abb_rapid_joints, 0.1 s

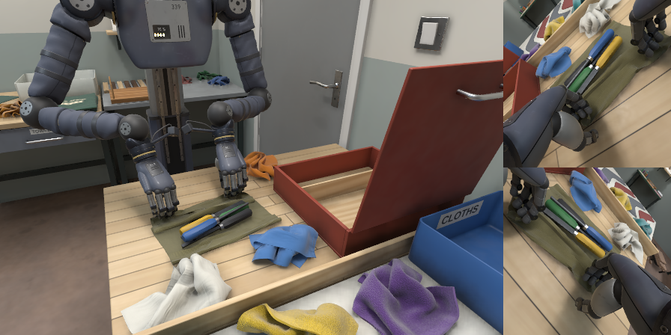R joints 14 33 -48 107 14 -64 35, 442 -121 824, -8 -3 -100, 95 31 -8, 32, tips 15 23 125, 21 70 125, 4 70 125, -13 71 122, -27 73 110. L joints 7 17 -45 107 -5 -78 47, 419 60 824, -10 0 -100, -99 4 10, 30, tips 15 -24 124, 21 -69 125, 4 -69 125, -13 -70 122, -28 -72 110. Torso joints 809. Base. Camera 1165 -195 1304, -81 37 -46, 41 91 1
T_ROB_R: MoveAbsJ [14.2,32.5,-48.2,107.2,14.0,-64.4,34.7], vmax, fine, tool0;
T_ROB_R: g_MoveTo 32.1;
T_ROB_R: Set_thumb [15.2,23.2,124.7];
T_ROB_R: Set_index [21.3,70.3,125.2];
T_ROB_R: Set_middle [4.1,70.2,125.1];
T_ROB_R: Set_ring [-12.6,70.9,122.1];
T_ROB_R: Set_little [-27.2,73.1,109.6];
T_ROB_L: MoveAbsJ [7.4,16.7,-45.5,107.0,-5.3,-77.6,46.6], vmax, fine, tool0;
T_ROB_L: g_MoveTo 30.0;
T_ROB_L: Set_thumb [14.6,-24.5,124.3];
T_ROB_L: Set_index [20.7,-69.4,125.5];
T_ROB_L: Set_middle [3.9,-69.5,125.2];
T_ROB_L: Set_ring [-12.7,-69.7,121.5];
T_ROB_L: Set_little [-27.9,-72.4,109.6];
Set_torso [809.3];
Set_base [0.0,0.0,0.0];

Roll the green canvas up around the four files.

T_ROB_R: MoveAbsJ [14.2,32.5,-48.2,107.0,13.9,-64.2,34.7], vmax, fine, tool0;
T_ROB_R: Set_thumb [15.1,23.2,124.7];
T_ROB_R: Set_index [21.4,70.7,125.2];
T_ROB_R: Set_middle [4.1,70.2,125.2];
T_ROB_R: Set_little [-27.1,73.2,109.6];
T_ROB_L: MoveAbsJ [7.4,16.7,-45.5,106.8,-5.3,-77.4,46.6], vmax, fine, tool0;
T_ROB_L: g_MoveTo 29.9;
T_ROB_L: Set_thumb [14.9,-23.9,124.4];
T_ROB_L: Set_index [20.7,-69.3,125.5];
T_ROB_L: Set_middle [4.0,-69.7,125.3];
T_ROB_L: Set_ring [-12.7,-69.5,121.5];
T_ROB_L: Set_little [-27.8,-72.7,109.5];
Set_base [0.1,0.0,0.0];
